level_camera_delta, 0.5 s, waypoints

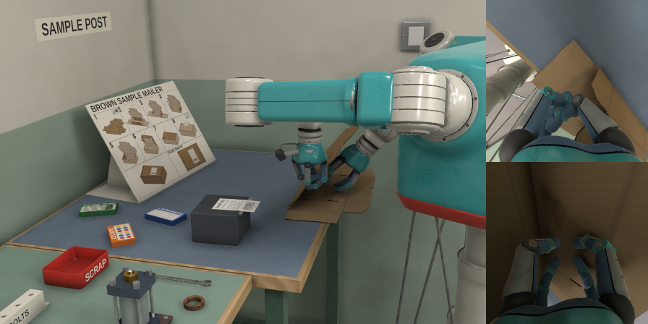R 232 531 1465, -62 77 14, 37 44 -82, 32, tips 0 -23 123, 22 0 123, 0 22 123, -24 0 123. L 146 488 1298, -1 100 -3, -97 -1 23, 0, tips 0 -25 79, -13 0 93, 0 1 108, -101 0 104. Base. Camera 554, -1 30 95, 100 4 0

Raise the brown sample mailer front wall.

R501512500499500499521t500500500i524500505m500522504r500500500 L398511522515505498500t500501507i496500489m500511487r506500505 B500500500
